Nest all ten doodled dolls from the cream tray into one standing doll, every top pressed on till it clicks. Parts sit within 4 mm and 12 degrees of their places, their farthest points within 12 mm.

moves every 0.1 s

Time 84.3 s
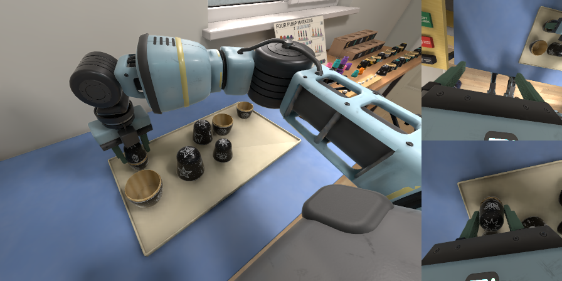C545 R451587323492599509578500563052e532534326 L420522253500600501583500556110e387503194 E466545

R498505501499500500500
R497502503498500499500
R499502502495500496500
R500502500492500493500
R500504499494500495500
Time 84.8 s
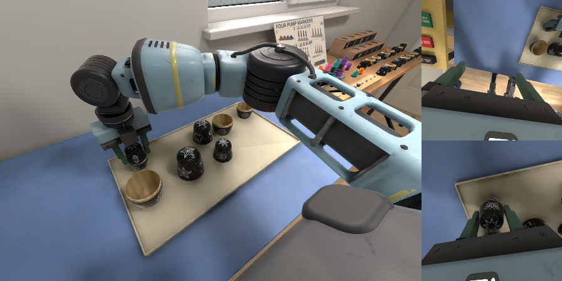C545 R450589324498600502578501563052e529535324 L420522253500600501583500556110e387503194 E466545

R500505499
R501506500
R501508500
hold
hold
R501501500
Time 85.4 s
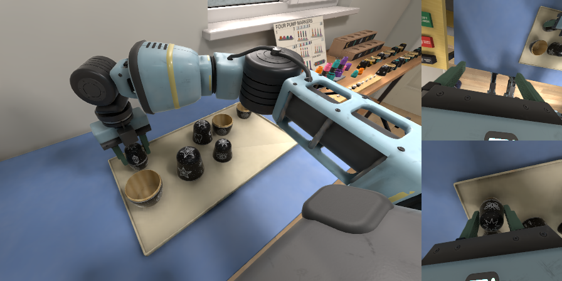C545 R450590324499600500578501563052e528536324 L420522254500600501583500556110e387504194 E466545

R501494500
R502483501
R505472504
R512467509
R520465515e517479505
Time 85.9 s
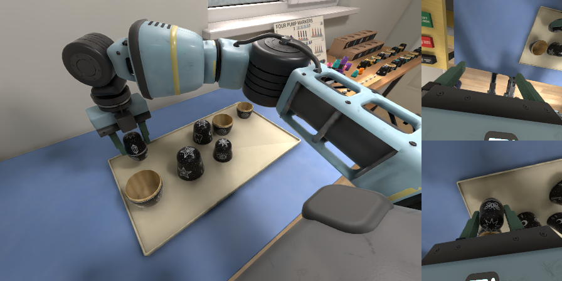C545 R453579326499600500578501563052e531531325 L420522253500600501583499556110e387503194 E466545

R529470521
R535477526
R540486529
R543491531
R545496532e540500508
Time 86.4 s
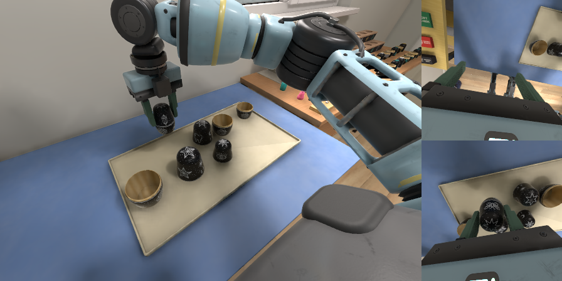C545 R473568340499600500578501563052e549526330 L420522254500600501583499556110e387504194 E466545

R545500532e540499505
R544503532
R545504532
R545507532
R544507533
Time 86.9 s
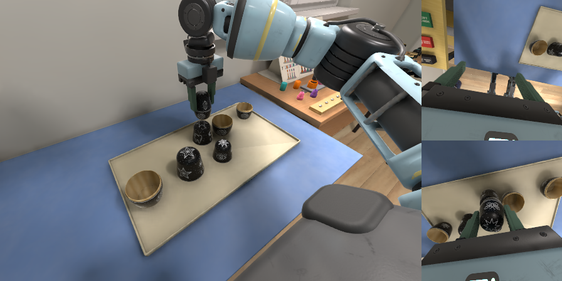C545 R497570358499600500578501563052e570529332 L419523254500600501583500556110e387504194 E466545

R544507532e529504498
R544506531e527503497
R544506532e524503496
R543506532
R539506528
